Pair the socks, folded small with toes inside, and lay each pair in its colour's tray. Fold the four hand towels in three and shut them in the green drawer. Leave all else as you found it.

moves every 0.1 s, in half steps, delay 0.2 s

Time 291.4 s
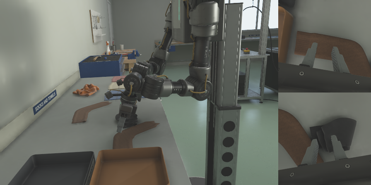C516 R478605536466593510463477590032e524560603 L472605477467594499497500600034e561569500

R473484582488490498500e550522556
R471486588488490498500
R469488592488492498500
R469490594488492498504
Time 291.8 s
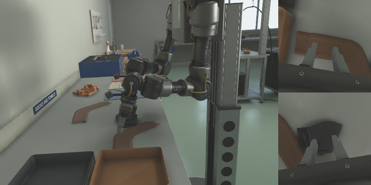C516 R474601551467594499457486589035e533565614 L472605477467594499497500600034e561569500

R469492596488492498500
R477494576492492500500
R488498540e520502486
Re498500516
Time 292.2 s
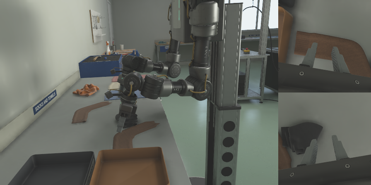C516 R468598570470595488451495587037e549569612 L472605477467594499497500600034e561569500

hold
R498500504e496500514
R490498534496498498500e510500476
R482496560492494498500e516496442
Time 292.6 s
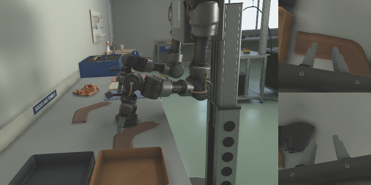C516 R466598575470594487449496586039e551569611 L472605477467594499497500600034e561569499

R488500548492494498500e512496454
Re500500494
hold
Re494502524
